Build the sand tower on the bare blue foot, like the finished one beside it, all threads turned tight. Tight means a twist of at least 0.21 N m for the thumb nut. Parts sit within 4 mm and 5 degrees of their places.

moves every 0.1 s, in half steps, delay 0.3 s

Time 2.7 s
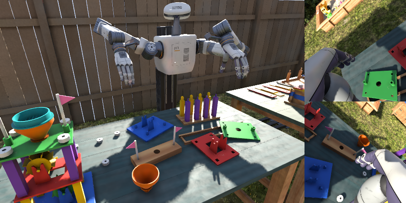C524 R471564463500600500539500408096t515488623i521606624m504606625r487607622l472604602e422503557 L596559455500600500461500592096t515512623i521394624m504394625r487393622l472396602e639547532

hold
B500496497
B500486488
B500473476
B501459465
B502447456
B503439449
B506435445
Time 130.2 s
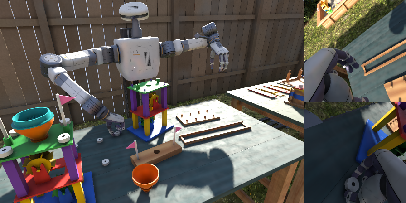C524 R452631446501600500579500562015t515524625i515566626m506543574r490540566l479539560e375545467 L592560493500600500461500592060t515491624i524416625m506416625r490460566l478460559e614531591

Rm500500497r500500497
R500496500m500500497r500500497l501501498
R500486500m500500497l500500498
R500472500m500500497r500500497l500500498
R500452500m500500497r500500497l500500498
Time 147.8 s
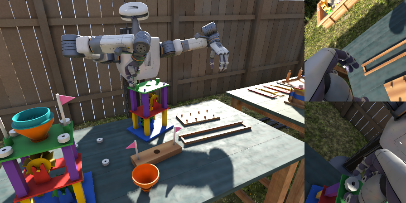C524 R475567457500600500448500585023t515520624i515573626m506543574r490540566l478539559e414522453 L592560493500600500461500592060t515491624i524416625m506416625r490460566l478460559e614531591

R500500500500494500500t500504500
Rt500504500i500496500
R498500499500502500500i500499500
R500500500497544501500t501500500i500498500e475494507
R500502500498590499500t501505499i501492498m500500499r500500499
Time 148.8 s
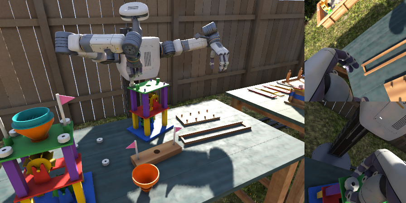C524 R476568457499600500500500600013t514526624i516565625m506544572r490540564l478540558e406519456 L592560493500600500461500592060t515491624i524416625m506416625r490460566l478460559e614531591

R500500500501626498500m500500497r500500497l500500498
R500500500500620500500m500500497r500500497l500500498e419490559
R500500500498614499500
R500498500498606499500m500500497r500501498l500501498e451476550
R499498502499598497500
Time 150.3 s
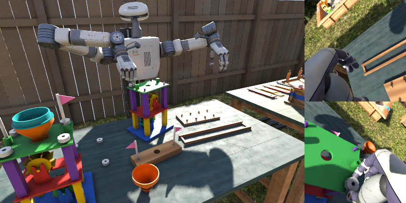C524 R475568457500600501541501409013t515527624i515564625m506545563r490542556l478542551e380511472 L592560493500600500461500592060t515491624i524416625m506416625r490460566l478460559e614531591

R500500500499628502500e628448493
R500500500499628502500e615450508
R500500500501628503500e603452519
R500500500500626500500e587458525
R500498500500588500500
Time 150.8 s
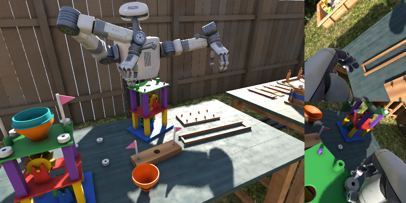C524 R476568457501600500442500419013t515527624i515564625m506545563r490542556l478542551e410496466 L593560493500600500461500592060t515491624i524416625m506416625r490460566l478460559e614531591

R501498498500542500500
hold
hold
R500500500500500500500
R500500500500498500500t501509498i501492498r500501500
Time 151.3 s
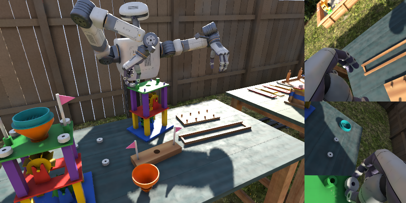C524 R476568457500600500403500477013t515527624i515564625m506545563r490542556l478542551e427488470 L593560493500600500461500592060t515491624i524416625m506416625r490460566l478460559e614531591

R500500500500496500500t500501500i500499500r500501500
R499500502500476500500t500498500i500502500r500499500
R499500502500432500500t500496500i500503500r500499500e472492508
R499500502500394500500t500494500i500506500m500500502r500499501l500499501
R499500502500374500500i500506500m500499506r500498503
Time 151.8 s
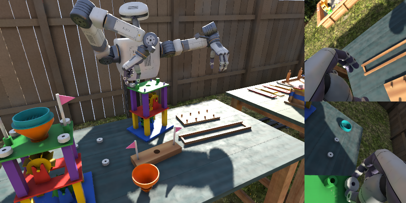C524 R476568457500600500403500475014t515526624i515566625m506545563r490543556l478542551e426488470 L592560493500600500461500592060t515491624i524416625m506416625r490460566l478460559e614531591

R500498500500372500500t500498500i500504500r500499506l501498505e398518506
R498500499500372500500m500500506l501499504
R498500499500372500500m500500506r500500503l501498504e365550511
R499500502501372498500r500500502l501498503
R500500500501374498500r500500502l501499503e362584520
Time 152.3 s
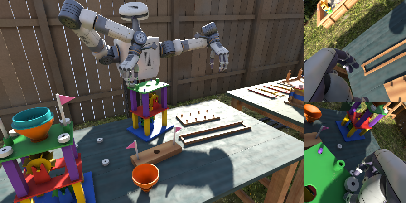C524 R476568457500600500460500408023t515520624i515572625m506544568r490540561l478540554e412489471 L592560493500600500461500592060t515491624i524416625m506416625r490460566l478460559e614531591

R498500499500384500500r500500502
R499500497500392500500m500500501r500500502
R500500500501400498500r500500502l500501501
R501500498501404498500
R501500498501406498500e474558496
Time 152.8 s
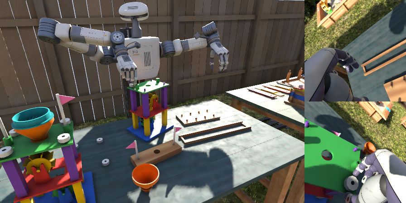C524 R475568457499600500558501419022t515521624i515573625m507544573r490540564l479538558e381505474 L592560493500600500461500592060t515491624i524416625m506416625r490460566l478460559e614531591

R501502498500406500500l500500501e494564479
R501502498500404500500e509576465
R501502498500396500500e529572454
R501500498502384501500
R500500500500374500500
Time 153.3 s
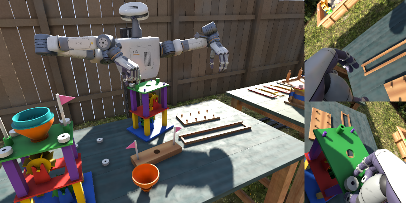C524 R476568457499600500599501485022t515521624i515573625m507543574r490540566l479539559e371521475 L592560493500600500461500592060t515491624i524416625m506416625r490460566l478460559e614531591

R502500501501370498500
R502502501500370500500e599504443
R502500501500370500500e606494449
R500500500499392502500e588484465
R500500500499438502500
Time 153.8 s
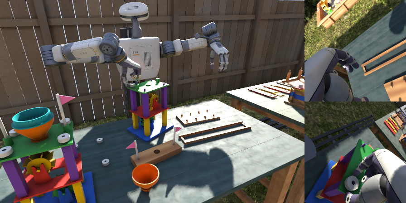C524 R476568457500600500566500575022t515521624i515573625m507543574r490540566l479539560e384532462 L592560493500600500461500592060t515491624i524416625m506416625r490460566l478460559e614531591

R500500500499478502500
hold
hold
R498500499499498502500t500505500i500495500
hold
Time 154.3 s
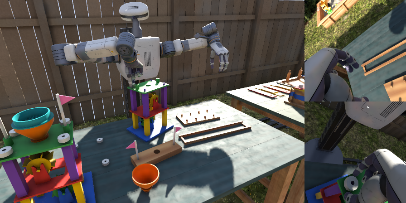C524 R476568457500600500512500599022t515521624i515573625m507543574r490540566l479539560e401531455 L593560493500600500461500592060t515491624i524416625m506416625r490460566l478460559e614531591

R498500499500496500500i500495500
R498500499500496500500t500504500i500495500
R498502499500494500500t500504500i500499500
R500502500500502500500t500501500i500497500
R500502500500544500500t501506499i501492498m500500499r500500499l500500499
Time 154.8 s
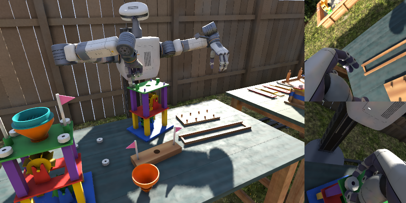C524 R475568457500600500510500600016t515525624i515569626m507543574r490540566l479539560e401530455 L593560493500600500461500592060t515491624i524416625m506416625r490460566l478460559e614531591

R500500500498590499500t501511497i502486496m500500497r500500497l501500497e423498531
R496500499498620499500t501514496i502485495
R498500499500626500500t502515496i502485496m500500497r500500497l501501497e397494554
R500500500500626500500m500500497r500500497l501500497
R503500499500626500500m500500497
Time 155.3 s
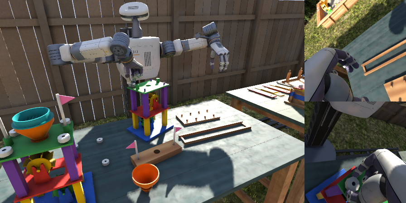C524 R476568457500600500544501590013t514526624i515566625m507544572r490540564l479539558e395531457 L593561493500600500461500592060t515491624i524416625m506416625r490460566l478460559e614531591

R500500500499618497500i502486496m500500497r500500497l500500498e435486553
R498500499499610497500
R500500500499602497500t504515496m500500497r500501497l500500498
R500500500500602500500t503510498i500491498m500500497l500501498
R500500500500602500500t503506499i500494499m500500497r500501498
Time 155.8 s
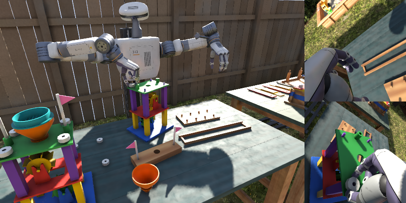C524 R475568457499600500600501509013t514527624i516566625m507544568r490540560l479539554e374529469 L592560493500600500461500592060t515491624i524416625m506416625r490460566l478460559e614531591

R500500500500604500500t502507499m500501498r500501499
R502500501500604500500t501509498i501491498l500501499e548448475
R503500499500610500500t501507498i501493498m500501500r499501500l500501500
R501500498500616500500t501508498i501491498
R501502498500620500500r500501499e621432460
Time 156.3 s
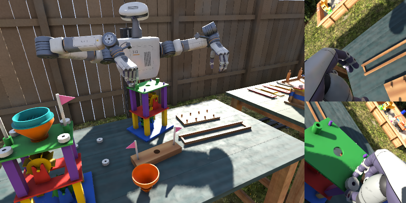C524 R475568457500600500572501431014t515526624i515567626m507544564r490541557l479540552e373524472 L592560493500600500461500592060t515491624i524416625m506416625r490460566l478460559e614531591

R500500500500624500500t502510498i501490498r500501499l500500499
R502500501499626502500t502511497i502489497m500500499e634418487
R500500500499626502500t502513497i502488497r500501499e628406512
R500500500499628502500t502514497i502487497e618404530
R498500499499628502500t502511497i501490497l500501500e606422537
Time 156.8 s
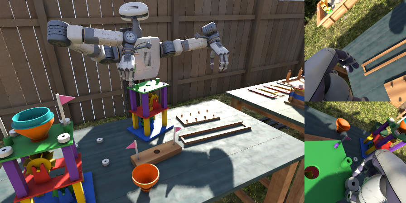C524 R475568457501600501483501402014t515526624i515566626m507545564r490543557l478541551e396508464 L592560493500600500461500592060t515491624i524416625m506416625r490460566l478460559e614531591

R500498500500602500500t502507499i500494499
R501498498500556500500m500500501r500500501l501500501e536480513
R498498499500496500500r500499501
R498498499500444500500m500500502
R497498501500414500500r500499501
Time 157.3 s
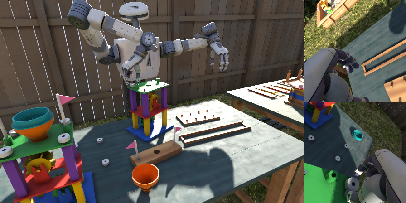C524 R476568457500600500409500459014t515526624i515566626m507545563r490543556l478542551e423489469 L593560493500600500461500592060t515491624i524416625m506416625r490460566l478460559e614531591

R499500502500406500500t500508498i501493498e434506505
R499500502500434500500t498507498l500500501
R500500500500484500500
R500498500500514500500t497508498i501492498r500500499
R502500501500516500500m500500499r500501499l500500499
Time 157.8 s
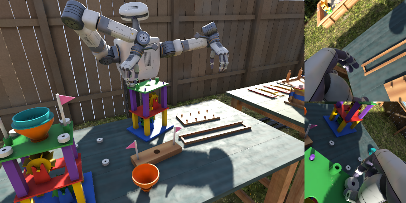C524 R475568457499600500441500419014t518527624i515566626m507545565r490542558l479541552e416490470 L592560493500600500461500592060t515491624i524416625m506416625r490460566l478460559e614531591

Rt498509498
Ri501491498m500500498r499501499
hold
hold
R500498500t499507498i501493498
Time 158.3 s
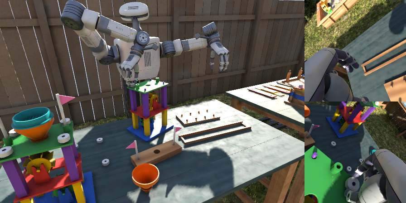C524 R475568457500600500439500421014t516527624i515566625m507545564r490543557l478541552e415490470 L593560493500600500461500592060t515491624i524416625m506416625r490460566l478460559e614531591

R500496500t500502500i501498500
R498494499t500499500i500501500
R500486500t500497500i500503500
R498466499t500495500i500505500
R493448496t499488500i500513500m500499505r501498503l500499501
R465450479500496500500t499491500i500511500m500499506r500499503l501498505
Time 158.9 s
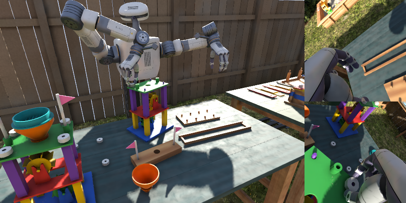C524 R475567457500600500439500421016t516525625i515567626m507545563r489543557l478541552e415489470 L592560493500600500461500592060t515491624i524416625m506416625r490460566l478460559e614531591

R435464459500492500500m499501507r500498507e411512518
R404504443500486500500m499500506r500499505e383540512
R392542437500480500500m500500505r500500503l500500502e371566510
R387572438500474500500r500500502l500500502e367590511
R392582442500470500500i500499500m500500502r500500502e364624514
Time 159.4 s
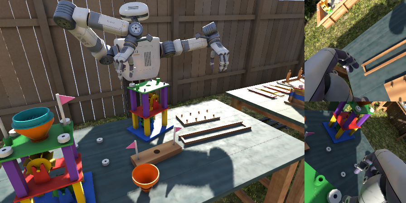C524 R467557452500600500442500419032t515515624i515580626m506544570r490541562l479539556e404489473 L593560493500600500461500592060t515491624i524416625m506416625r490460566l478460559e614531591

R398588445498468499500l500500502e367650524
R399594448498468499500r500500501e378666542
R399598448498470499500l501500501e394652564
R400600450500472500500
R403602453498472499500
